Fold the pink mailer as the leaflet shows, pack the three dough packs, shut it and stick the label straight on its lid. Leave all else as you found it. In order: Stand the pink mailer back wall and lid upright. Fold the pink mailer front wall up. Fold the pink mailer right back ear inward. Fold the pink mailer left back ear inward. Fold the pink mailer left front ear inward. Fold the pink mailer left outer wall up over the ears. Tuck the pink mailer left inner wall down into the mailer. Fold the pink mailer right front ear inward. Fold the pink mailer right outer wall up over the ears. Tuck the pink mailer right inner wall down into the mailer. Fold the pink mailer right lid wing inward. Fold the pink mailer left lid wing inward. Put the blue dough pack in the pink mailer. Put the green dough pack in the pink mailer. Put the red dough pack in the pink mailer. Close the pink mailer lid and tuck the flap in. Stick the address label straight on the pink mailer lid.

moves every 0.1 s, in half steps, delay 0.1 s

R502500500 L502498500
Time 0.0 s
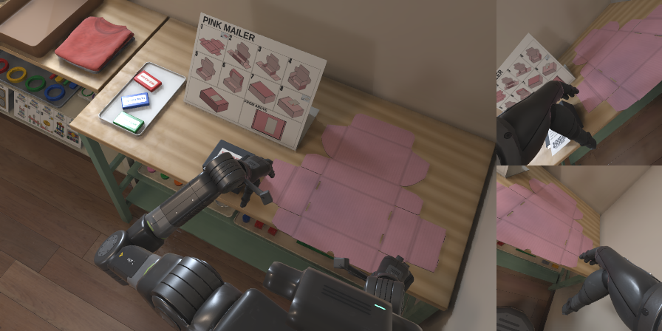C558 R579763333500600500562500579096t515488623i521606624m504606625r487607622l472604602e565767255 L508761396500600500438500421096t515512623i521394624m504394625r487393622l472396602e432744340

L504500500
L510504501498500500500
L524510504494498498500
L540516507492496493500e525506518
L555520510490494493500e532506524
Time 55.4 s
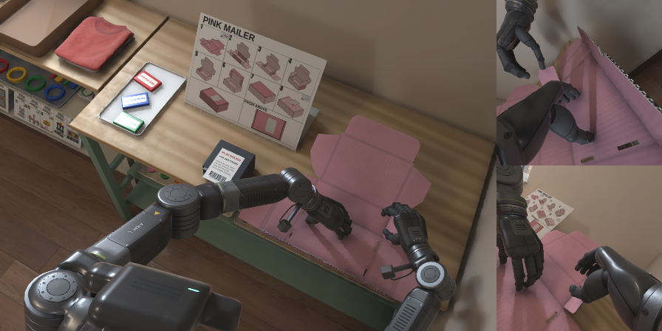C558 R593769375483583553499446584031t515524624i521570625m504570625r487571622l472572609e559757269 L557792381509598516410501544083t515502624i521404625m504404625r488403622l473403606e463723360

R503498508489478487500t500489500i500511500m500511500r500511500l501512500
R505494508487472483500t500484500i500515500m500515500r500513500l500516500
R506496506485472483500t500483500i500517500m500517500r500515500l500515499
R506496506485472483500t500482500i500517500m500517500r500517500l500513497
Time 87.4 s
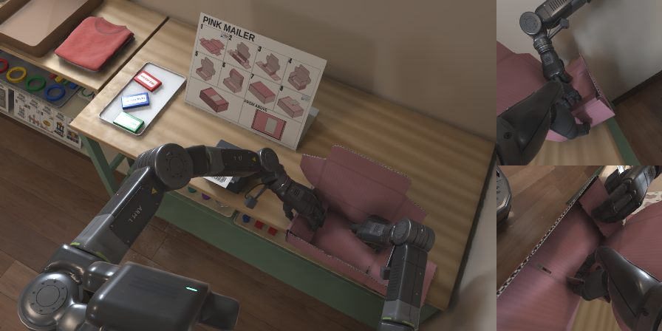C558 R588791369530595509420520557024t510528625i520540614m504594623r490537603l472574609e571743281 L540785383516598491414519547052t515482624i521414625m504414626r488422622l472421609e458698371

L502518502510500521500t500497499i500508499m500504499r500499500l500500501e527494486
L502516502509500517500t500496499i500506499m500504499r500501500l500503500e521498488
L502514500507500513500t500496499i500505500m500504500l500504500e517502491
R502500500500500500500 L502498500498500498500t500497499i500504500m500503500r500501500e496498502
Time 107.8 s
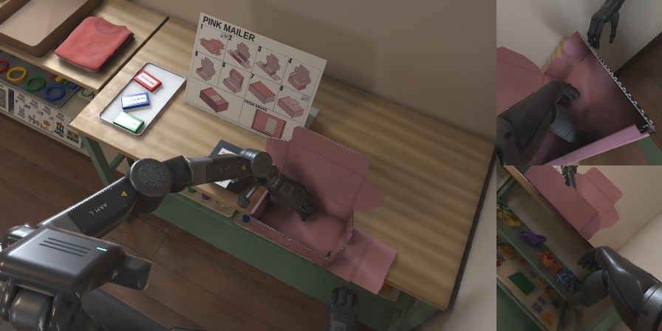C558 R565814335526576560509436576065t515506625i521587625m504587625r488588622l472590609e500767239 L532792396510598515412502548085t514504624i521404625m504405626r488403621l473404607e447714370

R522472528500502506500e543494491
R515446509499504510500e539486465
R508430503499506516500e546478445
R506428506501508520500e560470444
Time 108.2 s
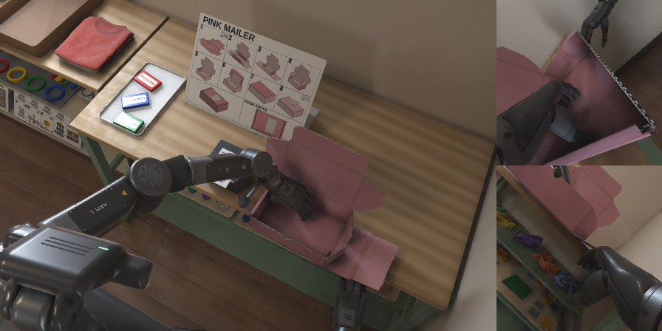C558 R569809340523577560513437576065t515506625i521587625m504586625r488588622l472590609e509766237 L532792396510598514412502548085t515504624i521404625m504405626r488403621l473404607e446714370

R499422516505506518500m499505500
R492422521505502512500m500508500 Li502503501
R486430521503500510500 Lt503498501i501500501m500499500
R486430525503502508500 Lt503497501
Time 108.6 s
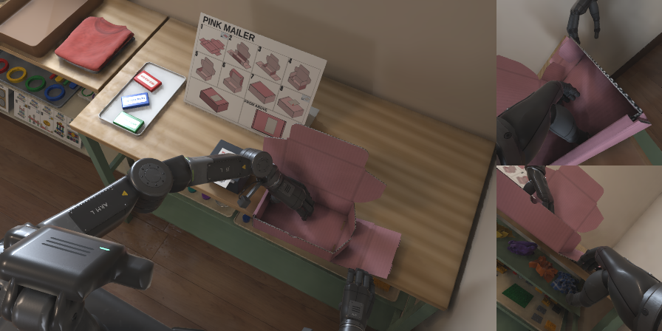C558 R569795342516579559523438575063t515506625i521585625m503583625r488588622l472590609e519761229 L532792396510598515412502548085t513504624i520404625m504405626r488403621l473404607e446714370

R476426532504504504500i500503501m502509500 Lt502498500
R465428540504506500500i501505500m502512499r500502500 Lt500500499
R457430545504506498500i501507500m503514499e444524548 Li502501500
R504512502500496500500i500501500m505518500r501505500e517492485 L502504506500500500500
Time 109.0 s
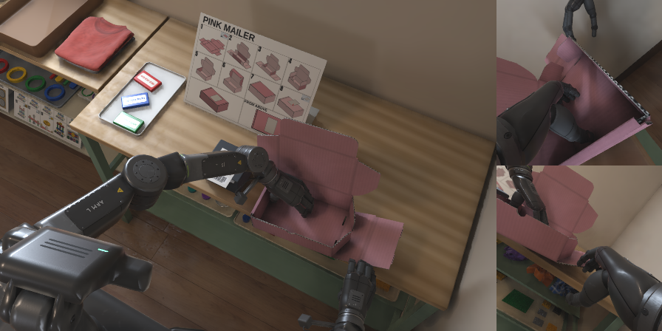C558 R567784345516580558530440574060t515506625i521586626m499577625r487584622l472590609e510766236 L532789397516598512413508548082t515501625i520405626m504404626r488403621l473404607e444713372

Rm503510500r501503500e543484465
R526534478m501497500r501500500 Lt504498501
Rm500494501r500499500 L501478512495500490500i499499500
R498502502498500500500 L499478512
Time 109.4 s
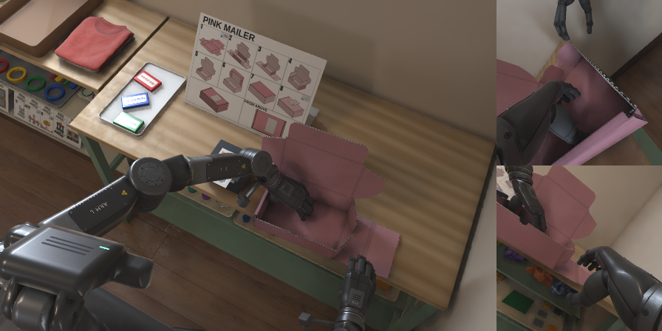C558 R568785345515580558529440574068t515506625i521588626m504592625r488589622l472590609e512765235 L532792396510598514412502548085t514504624i522405625m504404626r488403621l473404607e446714371

R498492502m500498500
R494456494
R488428493496498500500
R469440514484492501500 Lt499500500
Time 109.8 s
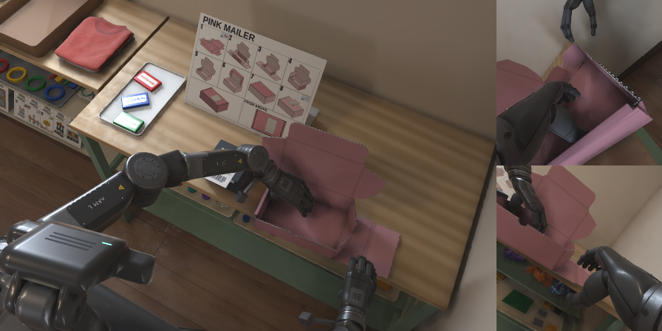C558 R568782345515580558529441575066t515506625i521587626m504587625r487588622l472590609e511765235 L532790398515598511413508548083t516502624i521404625m504404626r488403621l473404607e443713373

R451468540472488504500
R442486554464486505500
R440486556462484505500
R440486554462484503500e551494574
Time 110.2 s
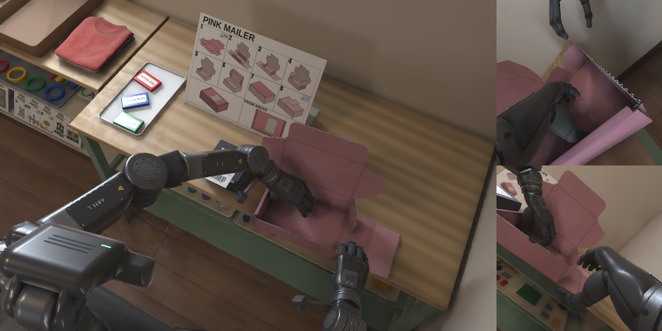C558 R559774350510589544525455586066t515506625i521587626m504588625r487588622l472590609e512767245 L532789398515598511413508548083t515502624i521404625m504404626r488403621l473404607e443713373

R446494548466486503500e551488566
R470532532478492502500e526492534
R491564517e496502504
R496570502
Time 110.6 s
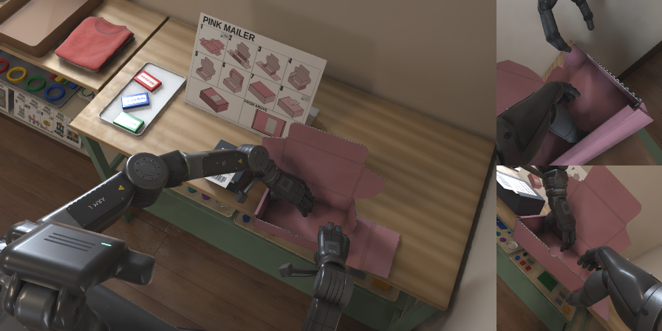C558 R549776359505597523517476596066t515506625i521587626m504588625r487588622l472590609e520766258 L532789398515598511413508548083t515502624i521404625m504404626r488403621l473404607e444713372

R494552494
R489526485502502498500
R485508481502504498500
R479500480500508500500
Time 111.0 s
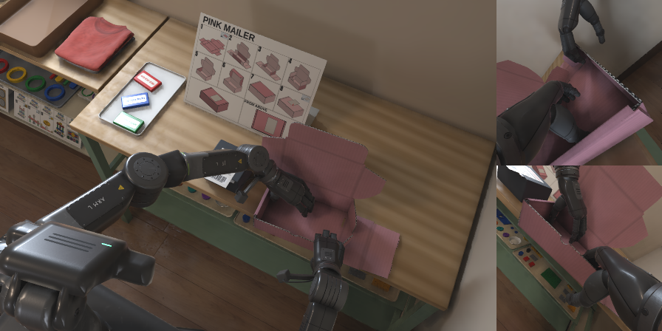C558 R548787358505597523517477596066t515506625i521587626m504588625r487588622l472590609e517767254 L532789398515598511413508548083t515502624i521404625m504404626r488403621l473404607e443713373

R475498486500512500500e475504484
R473498488500514500500e475504484
R475498488500514500500e477502486
R477498490500512500500e481502489
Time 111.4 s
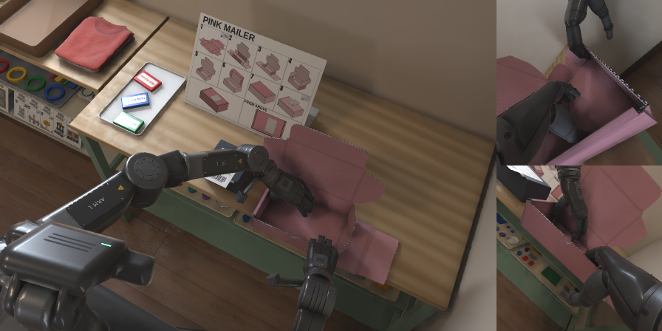C558 R544787355506597523525476594066t515506625i521587626m504588625r487588622l472590609e512768251 L532789398515598511413508548083t515502624i521404625m504404626r488403621l473404607e444713373

R482496493500510500500e491500491
hold
R496496500 L498500500
R503490508e520498505 L500506498
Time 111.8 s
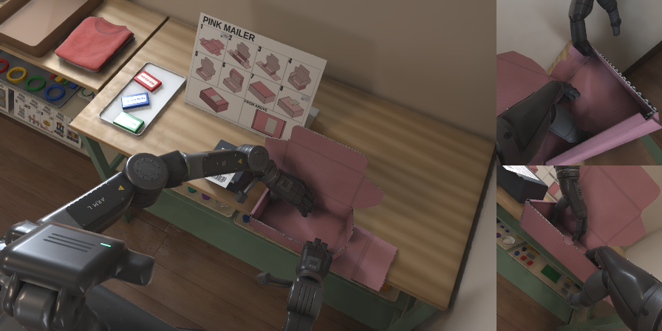C558 R541787354508597522531476592066t515506625i521587626m504588625r487588622l472590609e509768249 L532789398515598511413508548083t515502624i521404625m504404626r488403621l473404607e444713372

R507480515e529496514 L500512498
R509460511 L500510498
R508444505
R506436502
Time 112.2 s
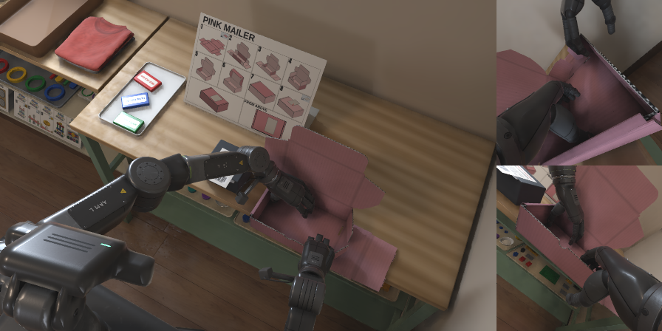C558 R542783356508597522531476592066t515506625i521587626m504588625r487588622l472590609e513767251 L533791397515598511413508548084t515503624i521404625m504404626r488403621l473404607e445715371

R504440502
R502462502 Lt501499500
R500486500
hold
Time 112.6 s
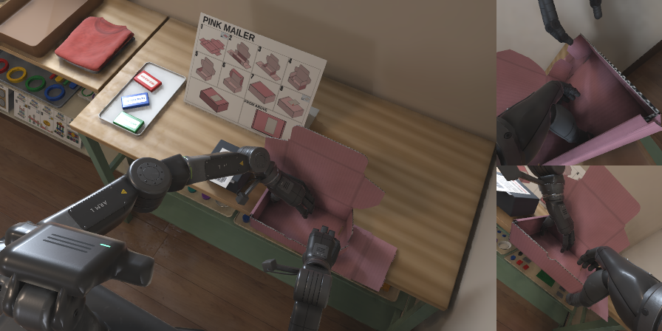C558 R544772356508597522531476592066t515506625i521587626m504588625r487588622l472590609e517767255 L533791397515598512413507548084t515503624i521404625m504404626r488403621l473404607e445714370

R498498500 Lt501498501
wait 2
R496498498
hold
R496496498
